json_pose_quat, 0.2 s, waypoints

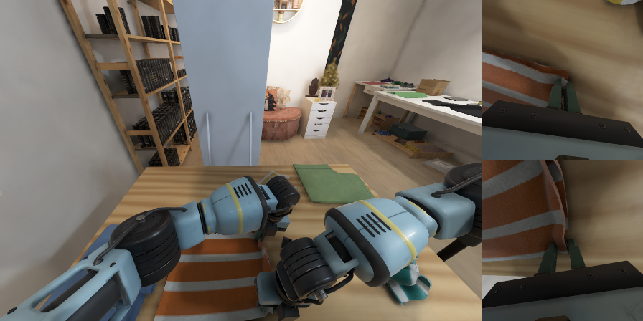R 329 -79 296, 0 21 -98, -1 -98 -21, 23. L 504 -80 296, 1 22 -98, -2 -98 -22, 6. Base. Head -3 35. Camera 209 -4 808, 82 -4 -57, -5 -100 0
{"right": {"position": [0.329, -0.079, 0.296], "rotation": [0.104, -0.995, 0.005, -0.001], "gripper": 0.023}, "left": {"position": [0.504, -0.080, 0.296], "rotation": [0.110, -0.994, 0.012, -0.004], "gripper": 0.006}, "base": [0.000, 0.000, 0.000], "head": [-0.051, 0.602]}

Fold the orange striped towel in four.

{"right": {"position": [0.329, -0.077, 0.294], "rotation": [0.106, -0.994, 0.006, -0.001], "gripper": 0.013}, "left": {"position": [0.504, -0.081, 0.293], "rotation": [0.107, -0.994, 0.013, -0.003], "gripper": 0.007}}
